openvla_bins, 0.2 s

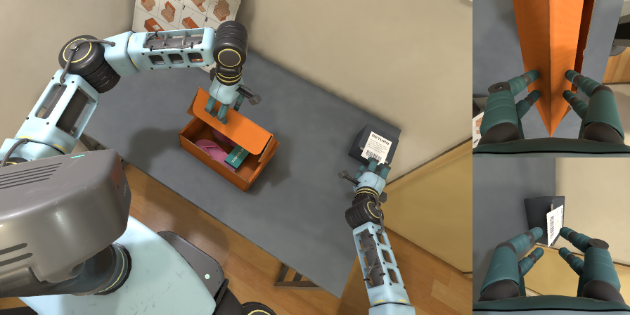R 425 32 822, 46 -52 72, 30 -67 -68, 24, tips 19 -20 131, 19 20 131, -19 20 131, -19 -20 131. L -30 -131 719, -9 41 91, -59 71 -38, 37, tips 19 28 131, 19 -26 131, -19 -26 131, -19 27 131. Base. Camera 1564, 11 -43 -90

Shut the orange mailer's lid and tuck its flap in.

132 124 136 128 128 128 55 128 128 128 128 128 128 128 128 128 128 128 128 125 134 130 137 135 127 79 128 128 128 128 129 128 128 128 128 128 127 127 128 128 128
